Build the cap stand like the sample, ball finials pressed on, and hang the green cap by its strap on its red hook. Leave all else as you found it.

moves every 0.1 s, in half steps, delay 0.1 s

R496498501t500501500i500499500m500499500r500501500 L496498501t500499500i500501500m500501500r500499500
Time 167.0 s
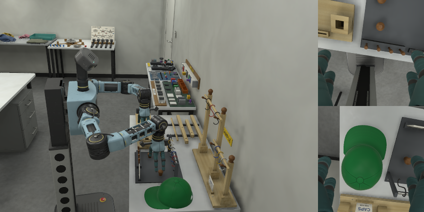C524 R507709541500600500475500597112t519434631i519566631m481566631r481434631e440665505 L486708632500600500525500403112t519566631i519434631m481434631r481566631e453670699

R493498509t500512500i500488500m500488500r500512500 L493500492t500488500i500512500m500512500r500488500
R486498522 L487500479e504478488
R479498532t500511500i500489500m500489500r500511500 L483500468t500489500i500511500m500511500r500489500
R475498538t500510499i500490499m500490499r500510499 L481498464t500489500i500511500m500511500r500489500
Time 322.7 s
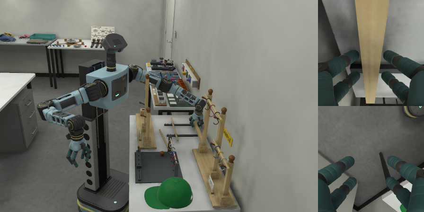C524 R407715544500600499563501578046t519469631i519531631m481531631r481469631e352670597 L588757736497594534400500491032t519524630i519476631m481475631r481524631e522678741

Li500504500m500504500r500495500
Lt500497500m500504500
Lt500497500i500504500m500504500r500495500
Lt500497500m500504500r500495500
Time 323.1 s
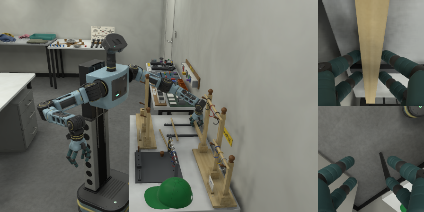C524 R407715544500600499563501578046t519469631i519531631m481531631r481469631e352670597 L588757736497594534400500491025t519521630i519480630m481480631r481519631e522678741

Lt500497500i500504500m500504500r500500501
Lt500497501i500499500m500499500r500501500
Lt500496499i500508498m500509497r500490497
Lt500484493i500526488m500527487r500471485
Lt500474485i500541474m500542473r500458472
Lt500471483i500544468m500544468r500456467
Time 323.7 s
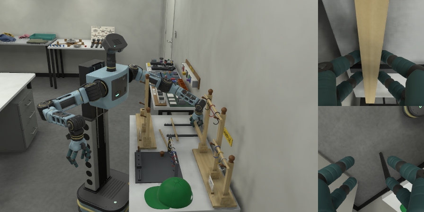C524 R407715544500600499563501578046t519469631i519531631m481531631r481469631e352670597 L588757736497594534400500491019t519517630i519482631m481482631r481517631e522678741

L498486501i500543469r500457468
L498466501t500473485r500457469e507474525
L497438497497498497500
L494414494492496494500
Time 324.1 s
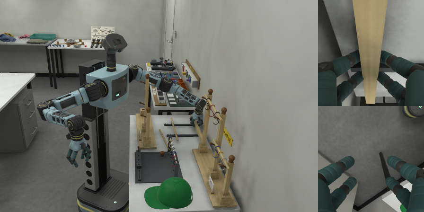C524 R407715544500600499563501578046t519469631i519531631m481531631r481469631e352670597 L588756736497594534400500491017t519516629i519483630m481483630r481516630e522677743

L490406484482490491500
L485408475471486484500
L482416466466482480500
L480420460461480478500
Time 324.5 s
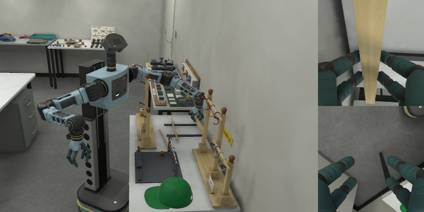C524 R407715544500600499563501578046t519469631i519531631m481531631r481469631e352669597 L587742733501596527401504487017t519516629i519483630m481483630r481516630e523668756

L479420457458480476500
L478420455458480476500
L477420453458480476500
L477420451458480476500
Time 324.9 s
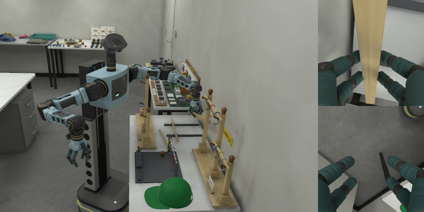C524 R407715544500600499563501578046t519469631i519531631m481531631r481469631e352669597 L584729726512599506404513475017t519516629i519483630m481483630r481516630e519663771

L475418447458480476500
L473418446458482476500e469478551
L473416446458482476500
L472416444458482476500
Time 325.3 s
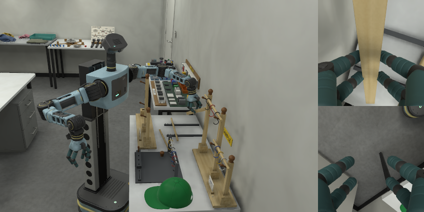C524 R407715544500600499563501578046t519469631i519531631m481531631r481469631e352669597 L580716717526596486410519460017t519516629i519483630m481483630r481516630e514661780

L472418442456482477500
L471418440456482477500
L469420441456484477500
L469420441458484476500
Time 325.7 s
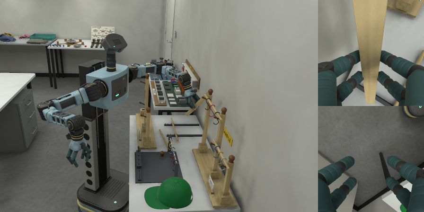C524 R407714544500600499563501578046t519469631i519531631m481531631r481469631e352670597 L576703706541585468418519447017t519516629i519483630m481483630r481516630e509658787

L468422439458484476500
L468422439456484477500
L468424439456484477500
L468426439456484477500
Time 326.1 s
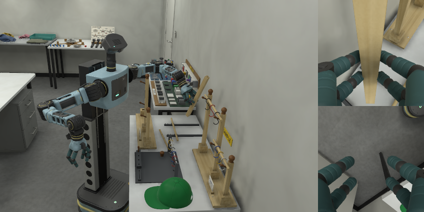C524 R407715544500600499563501578046t519469631i519531631m481531631r481469631e352670597 L572689696555569454426516435017t519516629i519483630m481483630r481516630e507658789

L467428440457484479500
L467430440457484479500i500543468m500544468r500458470
L470436445459486480500
L476446455466488482500
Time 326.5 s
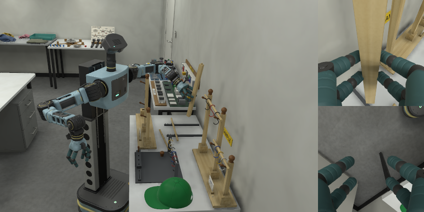C524 R407715544500600499563501578046t519469631i519531631m481531631r481469631e352670597 L567677686567550445434507425017t519516629i519483630m481483630r481516630e508658789

L483462470476492487500e513502487
L488478485
hold
hold
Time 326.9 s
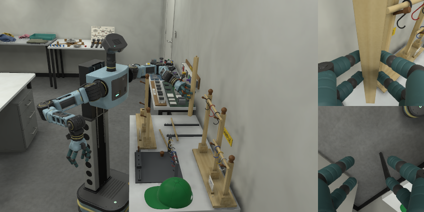C524 R407715544500600499563501578046t519469631i519531631m481531631r481469631e352669597 L564670679574535443439500421017t519516629i519483630m481483630r481516630e510659786

hold
B499500501
B492499510
B479497526
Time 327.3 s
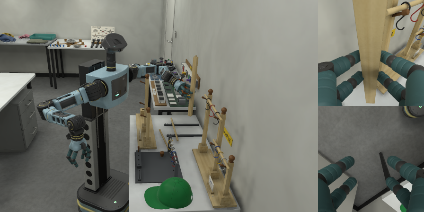C524 R407715544500600499562501578046t519469631i519531631m481531631r481469631e352669597 L564669679574535443439500421017t519516629i519483630m481483630r481516630e510659786

B465494544
B455493556
B449492563
B449491562
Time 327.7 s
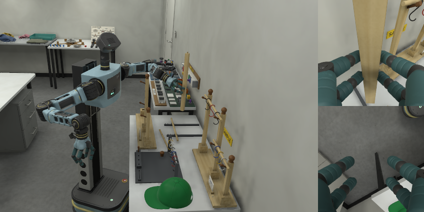C524 R412714548500600499551501586046t519469631i519531631m481531631r481469631e350669594 L549669704581534453450500413017t519516629i519483630m481483630r481516630e486659800

B455492556
B466494544
B479497527
B492500512
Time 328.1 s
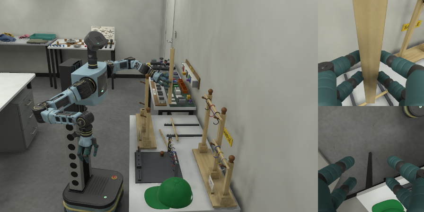C524 R416714554501600499538501593046t519469631i519531631m481531631r481469631e350669589 L528669728588534466464500407017t519516629i519483630m481483630r481516630e449659814

B497506512
B493514525
L501500508498500501500 B486521541
B481527554
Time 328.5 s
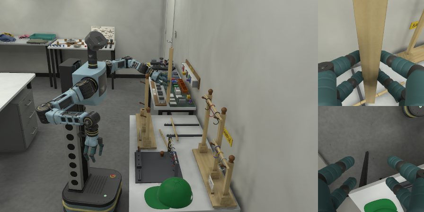C524 R425716559500600500532500595046t519469631i519531631m481531631r481469631e352669590 L526670739589535472469500405017t519516629i519483630m481483630r481516630e440659820

B477532564
B475536570
B475536572
B475535571
